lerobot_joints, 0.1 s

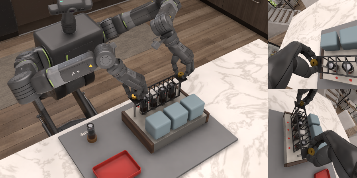R joints 122 26 -84 86 101 -72 16, 528 -12 187, 0 -1 -100, 66 75 -1, 16, tips 16 30 124, 24 61 125, 6 62 126, -10 41 57, -21 41 52. L joints 138 40 -104 94 85 -90 75, 552 217 187, 0 -1 -100, -91 -41 1, 16, tips 13 -30 124, 24 -61 125, 5 -61 125, -10 -41 57, -21 -41 52. Torso joints 197. Base. Camera 1252 -613 1076, -57 47 -67, 64 77 -1
{"right_j1.pos": 122.0, "right_j2.pos": 26.0, "right_j3.pos": -83.6, "right_j4.pos": 85.9, "right_j5.pos": 100.8, "right_j6.pos": -72.4, "right_j7.pos": 16.0, "right_grip.pos": 17, "right_thumb_x.pos": 16.0, "right_thumb_y.pos": 30.2, "right_thumb_z.pos": 123.9, "right_index_x.pos": 23.7, "right_index_y.pos": 61.1, "right_index_z.pos": 125.5, "right_middle_x.pos": 5.7, "right_middle_y.pos": 62.2, "right_middle_z.pos": 125.5, "right_ring_x.pos": -10.0, "right_ring_y.pos": 40.6, "right_ring_z.pos": 57.4, "right_little_x.pos": -21.5, "right_little_y.pos": 40.8, "right_little_z.pos": 52.4, "left_j1.pos": 137.6, "left_j2.pos": 39.6, "left_j3.pos": -104.3, "left_j4.pos": 94.4, "left_j5.pos": 85.0, "left_j6.pos": -90.0, "left_j7.pos": 74.9, "left_grip.pos": 17, "left_thumb_x.pos": 13.5, "left_thumb_y.pos": -29.9, "left_thumb_z.pos": 124.0, "left_index_x.pos": 24.3, "left_index_y.pos": -61.1, "left_index_z.pos": 125.5, "left_middle_x.pos": 5.3, "left_middle_y.pos": -60.8, "left_middle_z.pos": 124.8, "left_ring_x.pos": -10.2, "left_ring_y.pos": -41.0, "left_ring_z.pos": 57.3, "left_little_x.pos": -21.4, "left_little_y.pos": -40.6, "left_little_z.pos": 51.7, "t1.pos": 197.5, "forward.pos": 0.0, "left.pos": 0.0, "turn_left.pos": 0.0}

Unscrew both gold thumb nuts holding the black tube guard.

{"right_j1.pos": 114.4, "right_j2.pos": 23.2, "right_j3.pos": -73.8, "right_j4.pos": 75.4, "right_j5.pos": 110.4, "right_j6.pos": -79.8, "right_j7.pos": -15.7, "right_grip.pos": 2, "right_thumb_x.pos": 15.7, "right_thumb_y.pos": 49.8, "right_thumb_z.pos": 117.0, "right_index_x.pos": 21.7, "right_index_y.pos": 49.6, "right_index_z.pos": 121.6, "right_middle_x.pos": 5.5, "right_middle_y.pos": 50.1, "right_middle_z.pos": 120.4, "right_ring_x.pos": -10.4, "right_ring_y.pos": 41.0, "right_ring_z.pos": 56.7, "right_little_x.pos": -21.5, "right_little_y.pos": 41.8, "right_little_z.pos": 51.4, "left_j1.pos": 138.3, "left_j2.pos": 31.0, "left_j3.pos": -107.9, "left_j4.pos": 87.5, "left_j5.pos": 86.7, "left_j6.pos": -102.4, "left_j7.pos": 96.4, "left_grip.pos": 1, "left_thumb_x.pos": 17.8, "left_thumb_y.pos": -51.2, "left_thumb_z.pos": 116.9, "left_index_x.pos": 21.6, "left_index_y.pos": -49.1, "left_index_z.pos": 121.6, "left_middle_x.pos": 5.3, "left_middle_y.pos": -51.9, "left_middle_z.pos": 121.1, "left_ring_x.pos": -10.4, "left_ring_y.pos": -41.3, "left_ring_z.pos": 57.1, "left_little_x.pos": -21.0, "left_little_y.pos": -40.7, "left_little_z.pos": 51.4, "t1.pos": 197.3, "forward.pos": -0.1, "left.pos": -0.1, "turn_left.pos": 0.0}
